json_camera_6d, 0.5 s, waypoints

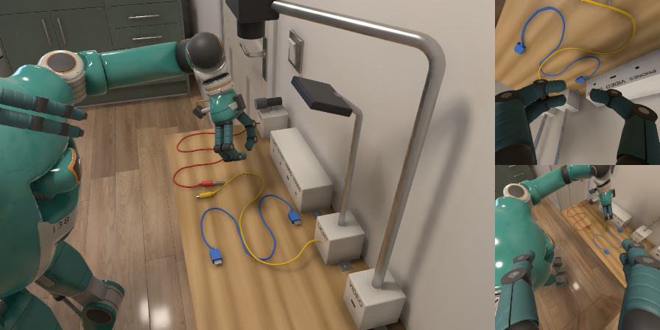R -295 -69 568, 27 7 96, 94 18 -28, 126, tips 0 -75 146, 12 74 147, -12 74 147. L -6 -22 918, 33 88 35, 46 -47 75, 31, tips 0 25 130, 12 -23 131, -12 -23 131. Base. Camera 680, -1 -80 -60
{"right": {"position": [-0.295, -0.069, 0.568], "rotation": [0.195, -0.981, 0.020, 0.943, 0.182, -0.278], "gripper": 0.126, "thumb": [0.000, -0.075, 0.146], "index": [0.012, 0.074, 0.147], "middle": [-0.012, 0.074, 0.147]}, "left": {"position": [-0.006, -0.022, 0.918], "rotation": [-0.821, 0.090, 0.563, 0.462, -0.474, 0.750], "gripper": 0.031, "thumb": [0.000, 0.025, 0.130], "index": [0.012, -0.023, 0.131], "middle": [-0.012, -0.023, 0.131]}, "base": [0.000, 0.000, 0.000]}

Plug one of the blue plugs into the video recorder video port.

{"right": {"position": [-0.295, -0.068, 0.568], "rotation": [0.194, -0.981, 0.018, 0.944, 0.182, -0.277], "gripper": 0.126, "thumb": [0.000, -0.075, 0.146], "index": [0.012, 0.074, 0.147], "middle": [-0.012, 0.074, 0.147]}, "left": {"position": [0.038, 0.039, 0.909], "rotation": [-0.365, -0.452, 0.814, 0.921, -0.299, 0.248], "gripper": 0.032, "thumb": [0.000, 0.025, 0.129], "index": [0.012, -0.023, 0.131], "middle": [-0.012, -0.023, 0.131]}, "base": [0.000, 0.000, 0.000]}
